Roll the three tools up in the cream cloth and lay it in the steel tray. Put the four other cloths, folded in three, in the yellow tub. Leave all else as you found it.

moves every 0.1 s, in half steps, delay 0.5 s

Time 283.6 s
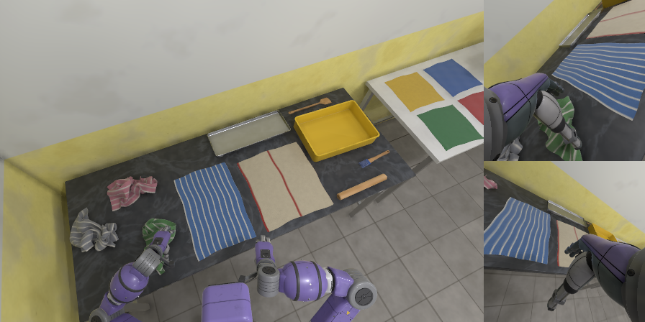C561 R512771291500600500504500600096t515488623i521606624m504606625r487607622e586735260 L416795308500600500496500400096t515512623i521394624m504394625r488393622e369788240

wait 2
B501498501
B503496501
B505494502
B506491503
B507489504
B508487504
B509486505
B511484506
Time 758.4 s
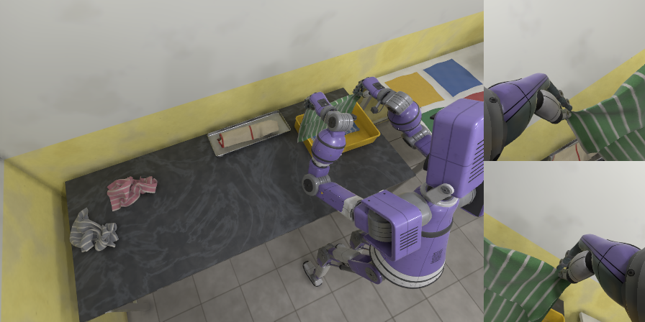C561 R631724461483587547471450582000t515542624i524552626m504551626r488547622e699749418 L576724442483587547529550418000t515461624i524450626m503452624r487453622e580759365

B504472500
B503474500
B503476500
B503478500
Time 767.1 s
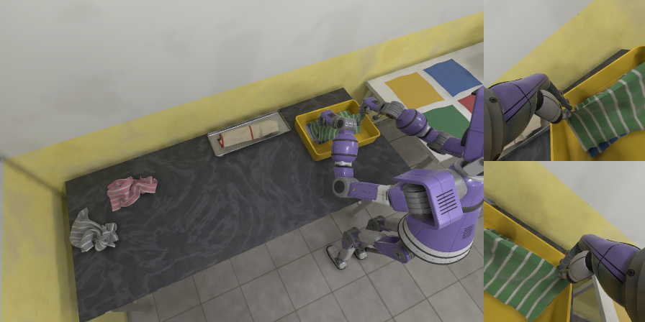C561 R665794489494598521468478592000t515542624i524552626m504551626r488547622e740773421 L609793469493598521532522408000t515461624i524450626m503452624r487453622e614777366

R491538531506500502500 L491540531508500503500
R491542531508498503500 L491540531508500503500
R491542531509498503500 L489542530508498503500
R491540531509500503500 L491542531509498503500
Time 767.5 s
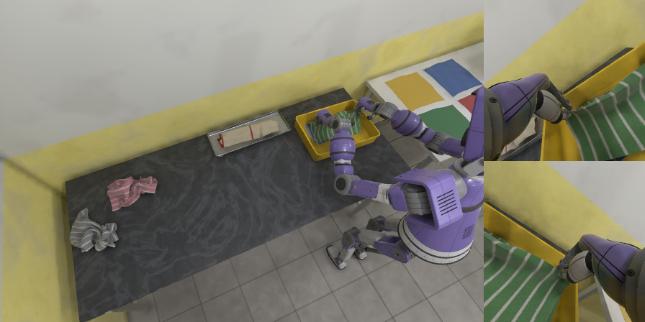C561 R662802496492597525468474591000t515542624i524552626m504551626r488547622e737773421 L607801477492597525532526409000t515461624i524450626m503452624r487453622e617776369

R492540529509500503500 L492540529509500503500
R491538524509500503500 L494538523509500503500
R493536519508500503500 L493536519508500503500
R493528514506500502500 L495528515508500503500
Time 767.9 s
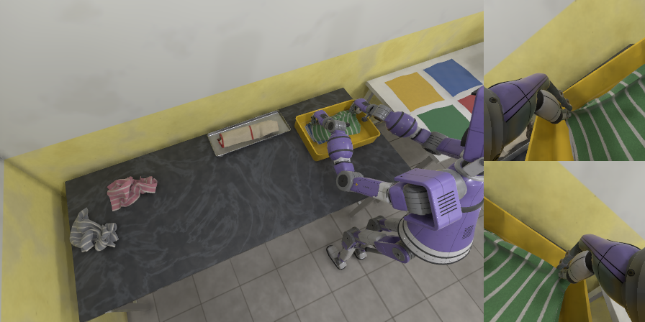C561 R660810503490595529468469590000t515542624i524552626m504551626r488547622e733773421 L605810484490595529532531410000t515461624i524450626m503452624r487453622e620775373

R497518509506500502500 L496516511
R499508504 L499510504
hold
hold
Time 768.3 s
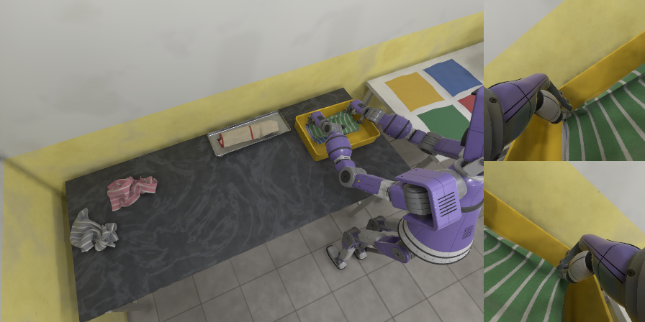C561 R659818509488593535469463588000t515542624i524552626m504551626r488547622e727773420 L603818489488593535531537412000t515461624i524450626m503452624r487453622e623774377

hold
hold
hold
hold
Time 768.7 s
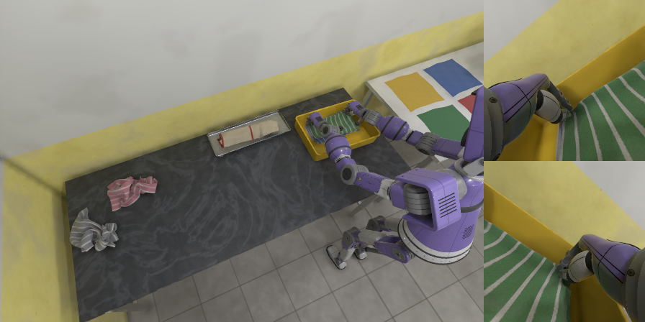C561 R658821510487592537469461587000t515542624i524552626m504551626r488547622e725773420 L603821491488592537531539413000t515461624i524450626m503452624r487453622e625773379

R500498500t503523490 L499498497502500501500t503476490i496516493m501504498
R501496498501500503500t502515494i497491496m500498498r499504500 L499496496t502484493i497509496m501499499r500496500
R501496496t501499498i498504499m500507499r499511500 L499496496501498503500t501499498i499493501m500490501r499486501
R501496496502500501500t500488501i498512500m500512500r500516501 L501496496501498503500t501510500i500487500m501487501r500484500
R501496498t501485501i498513500m500513500r501510499 Lt501513501i499485500m500485501r501490499
Rt500487501i499510500r500508499 L500498500502500501500i499490499r501493499
Rt500495500i499504500m500504500 Lt500505501r500496500
Ri500500499 Lt500501500i500500499m500499500
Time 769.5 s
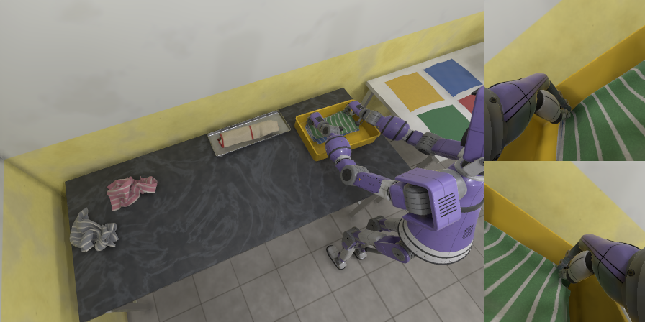C561 R658820510486592538469460586000t515542624i523553626m504552626r487550622e726774419 L603820490487592538531540413000t514460624i522449626m504450624r487451622e625774378

Ri500499500 Li500501500
Rm500499500
hold
hold
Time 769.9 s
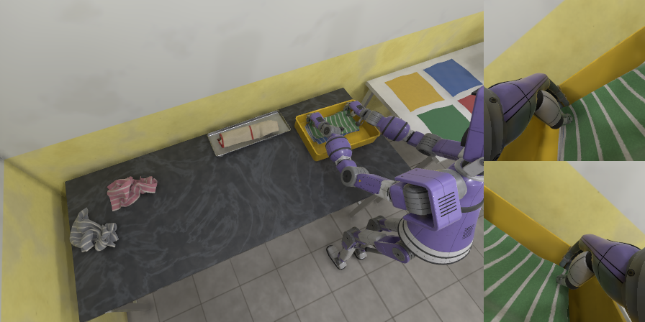C561 R658820510487591538469459586023t515528624i521566626m504566625r488564621e727774419 L603819490486591539531541414022t515472624i521434625m504435625r488436621e625774377

R501484498t500495500i500506500m500506500r500506500e510494508 L501486498498500499500t500506500i500493500m500494500r500494500
R501466498498500499500t500491500i500509500m500509500r500509500 L501468498496500499500t500509500i500491500m500491500r500491500
R501448496496500499500 L501448496496500499500
R503438491492500497500t500496500 L503438492494500498500
R505426487491500497500 L504426484491500495500e471492492
R507422481489498496500 L506422479489500494500e462486493
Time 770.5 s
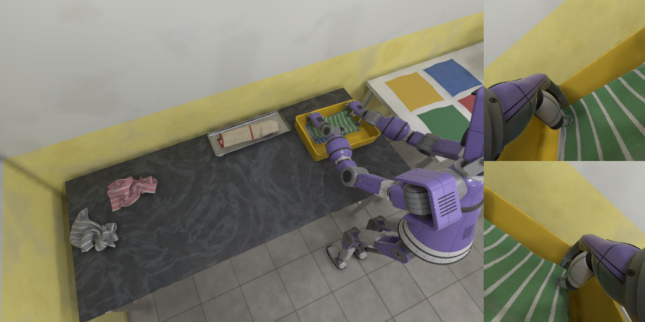C561 R658819510487591538469460586022t515528624i521565626m504565625r487566621e727774420 L603819490486591538531541414023t515472624i521435625m504434625r487434622e625774377

R506424470489498496500 L508424471489500496500e463488491
R509428463489500496500 L511428464487500495500
R510434455489500496500 L512434455487500495500
R511436453489500496500 L511436451489500496500
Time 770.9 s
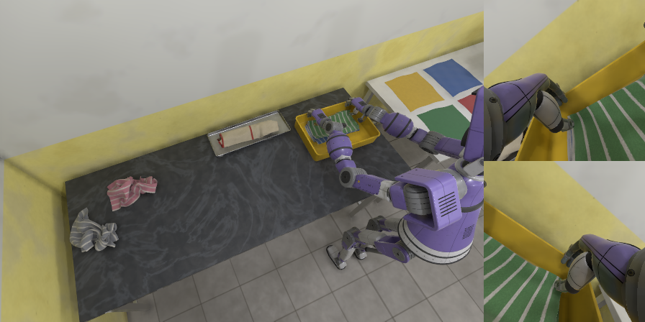C561 R659808508488593535469463588039t515519624i521574626m504574625r487574621e732771422 L603808489487593535531537413040t515480624i521426625m504425625r487426622e620773375

R511446453489500496500 L509446450491500497500
R511456457491500497500 L508456454491500497500
R510472467492500497500e510492508 L506470464492500497500
R506482477 L504480476
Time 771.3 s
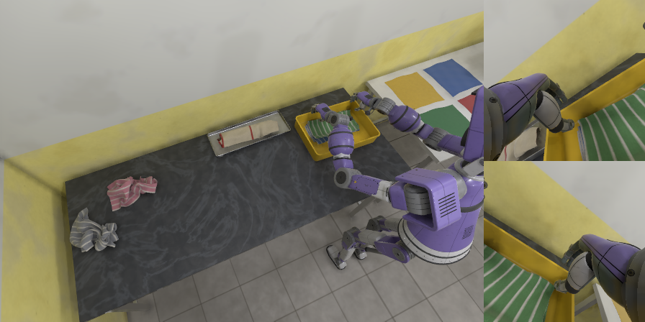C561 R661792501490596528468471590040t515519624i521574626m504574625r487575621e736769425 L605792481490596527533529410040t515481624i521426625m504425625r487425622e614772373

R503490486 L503490486
L501496496498500499500
L500500500
R499500502
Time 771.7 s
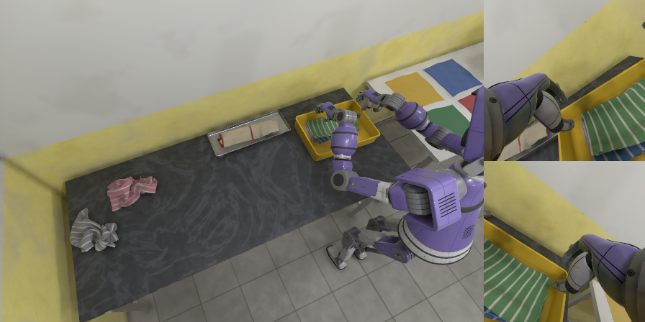C561 R663781491492597521467477592040t515519624i521574626m504574625r487575621e738768426 L608781471492597521533522408040t515481624i521426625m504425625r487425622e611771371

hold
hold
hold
B500501500
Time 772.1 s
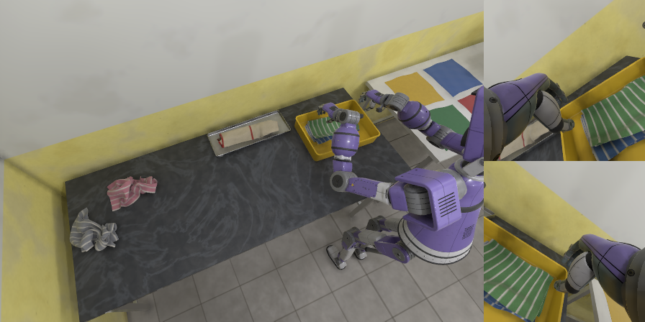C561 R663779488492598520467479592040t515519624i521574626m504574625r487575621e738768427 L608779468493598520533521408040t515481624i521426625m504425625r487425622e610771370

B500502500
B500504500
B500505500
B500506500
B501507500
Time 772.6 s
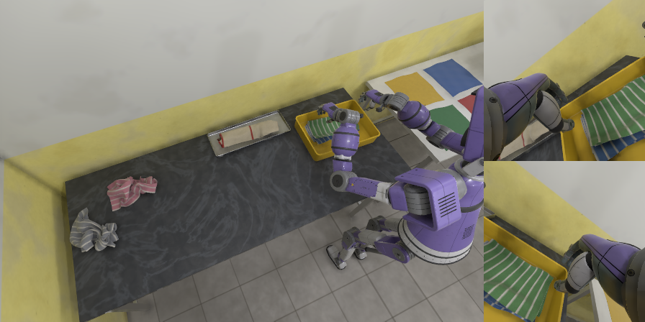C561 R663779489492598520467479592040t515519624i521574626m504574625r487575621e738767427 L608779468493598519533521408040t515481624i521426625m504425625r487425622e610771370

B501509500
B500510500
B500511500
B501512500
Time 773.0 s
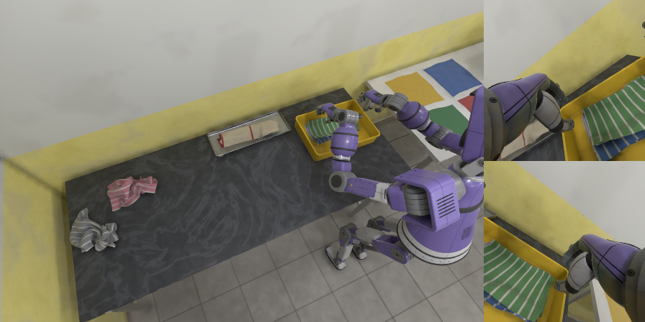C561 R661779488492598520467479592040t515519624i521574626m504574625r487575621e736767426 L606779468493598519533521408040t515481624i521426625m504425625r487425622e608771369

B501514500
B500515500
B500516499
B501517499
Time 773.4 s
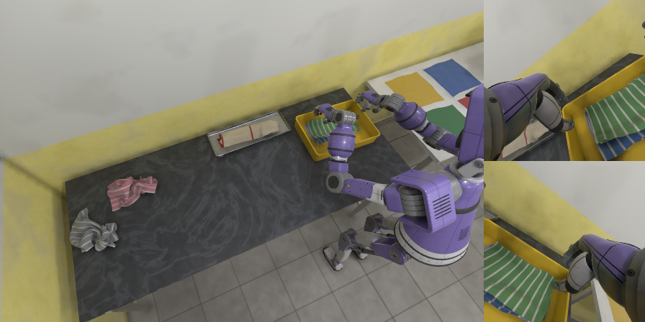C561 R657779486492598520467479592040t515519624i521574626m504574625r487575621e732767424 L602780466493598519533521408040t515481624i521426625m504425625r487425622e604771368

B501518500
B501519500
B501520500
B501521500
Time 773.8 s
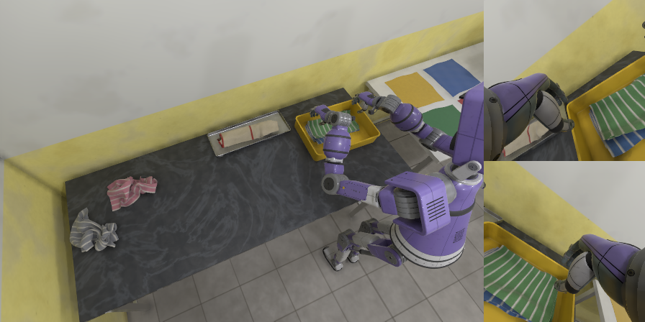C561 R652779484492598520467479592040t515519624i521574626m504574625r487575621e727767422 L596780464493598519533521408040t515481624i521426625m504425625r487425622e599771366

B501523500
B501524500
B501525500
B501525500
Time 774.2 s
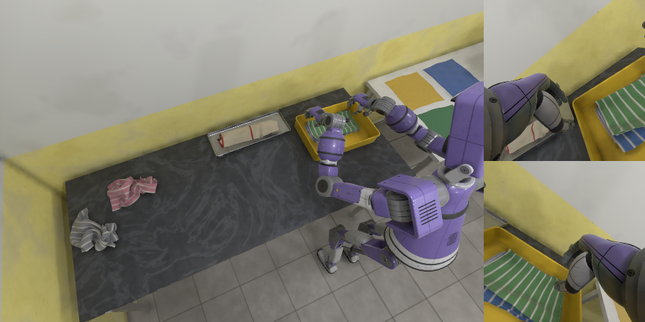C561 R644779482492598520467479592040t515519624i521574626m504574625r487575621e719767420 L589779462493598519533521408040t515481624i521426625m504425625r487425622e591771363

B501527499
B501527499
B501529500
B501530500
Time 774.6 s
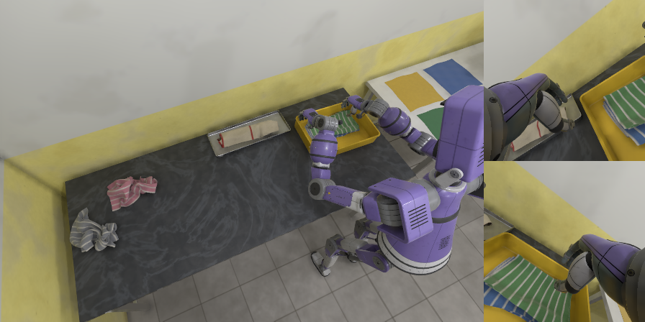C561 R635779478492598520467479592040t515519624i521574626m504574625r487575621e710767416 L579780458493598519533521408040t515481624i521426625m504425625r487425622e581771360

B501530500
B501531500
B501532500
B502533499
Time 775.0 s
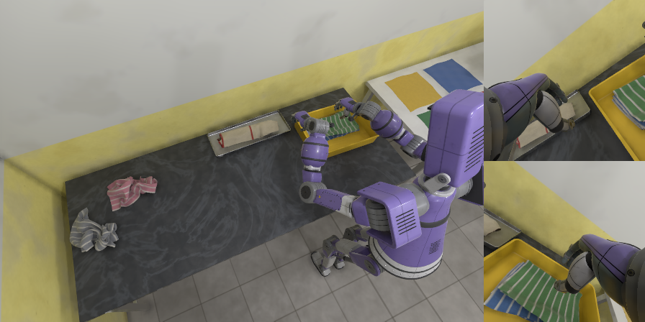C561 R624779474492598520467479592040t515519624i521574626m504574625r487575621e699767412 L569779454493598519533521408040t515481624i521426625m504425625r487425622e570771356

B502534499
B501534500
B501535500
B501536500
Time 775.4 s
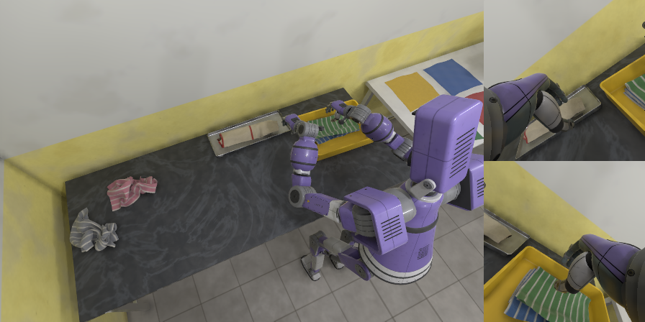C561 R612779469492598520467479592040t515519624i521574626m504574625r487575621e686767407 L556779449493598519533521408040t515481624i521426625m504425625r487425622e558771351

B502537499
B502538499
B502537500
B501538500
